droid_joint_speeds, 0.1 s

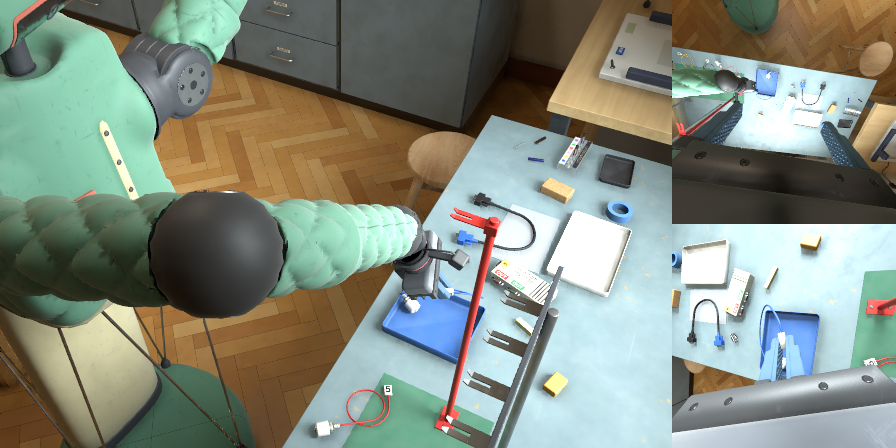R joints 114 -5 -125 107 -113 36 108, 630 310 162, 33 38 -86, 38 -89 -25, 7. L joints 3 120 29 114 131 -103 36, 501 450 669, 0 0 -100, 0 100 0, 110. Torso joints 690. Camera 881 -430 1085, -39 59 -71, 84 54 0

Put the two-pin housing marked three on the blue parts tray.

[-0.45, 0.12, 0.10, 0.04, -0.39, 0.33, 1.19, 1.00, 0.00, -0.01, -0.01, 0.02, -0.01, 0.01, 0.01, 0.00, 0.009]
